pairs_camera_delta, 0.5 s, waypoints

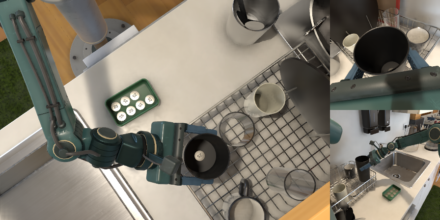R 84 91 731, 86 13 48, -9 99 -11, 84. Camera 1826, 0 -11 -99

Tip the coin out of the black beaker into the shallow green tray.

position x=+0 y=-6 z=-53 rotation rx=-0.1 ry=+0.1 rz=-0.1 grip=-10
